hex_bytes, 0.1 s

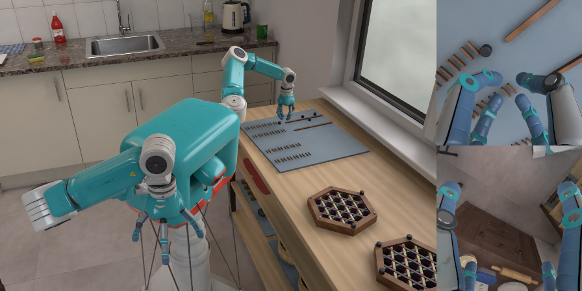R -132 630 670, 0 100 0, 100 0 5, 126, tips 0 -73 123, 72 0 123, 0 72 123, -72 0 123. L 310 903 1792, 1 100 -1, 89 -1 45, 26, tips 0 20 123, 19 0 123, 0 -19 123, -19 0 123. Base. Camera 974, -1 51 86, 100 3 0

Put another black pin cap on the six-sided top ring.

80080080080080080000080080080080080080080080080080080080089880881F8047FB787CB2800800800800800800800800800800800800800800800
